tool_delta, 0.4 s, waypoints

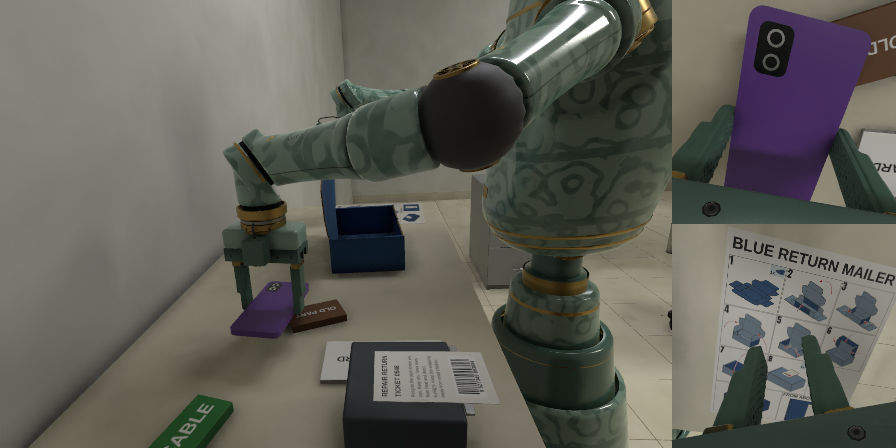R 29 211 1151, 0 100 0, -30 0 96, 28. L -116 286 534, -2 100 -1, 98 1 -22, 72. Base. Camera 349, -2 30 95, 100 7 0

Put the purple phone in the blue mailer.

R500500500 L615607456499501498496 B500500500
